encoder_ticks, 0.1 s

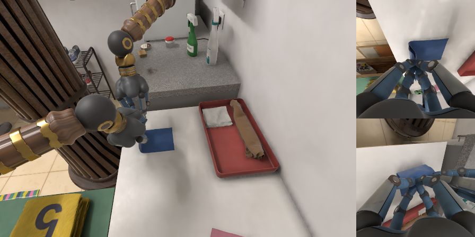R joints 62 77 -102 119 94 -67 -13, 532 -141 922, -13 45 -88, 41 83 37, 4, tips 0 -11 176, 11 -2 175, 1 12 177, -12 5 176. L joints 26 92 -110 128 63 -60 -5, 505 -70 927, 17 -28 -94, 42 89 -19, 1, tips 0 10 180, 11 -3 183, 0 -11 184, -9 0 180. Torso joints 346. Base. Camera 834 -444 1419, -26 62 -74, 94 33 -5
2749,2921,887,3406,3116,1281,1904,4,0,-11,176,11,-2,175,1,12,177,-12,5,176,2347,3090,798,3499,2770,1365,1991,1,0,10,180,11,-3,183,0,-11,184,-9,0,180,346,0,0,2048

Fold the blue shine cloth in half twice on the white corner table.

2689,2928,902,3329,3178,1230,1902,0,0,3,166,-10,0,161,0,-12,160,10,0,160,2381,3082,806,3445,2884,1417,1876,0,0,-13,165,-26,0,157,0,28,157,23,0,157,346,0,0,2048
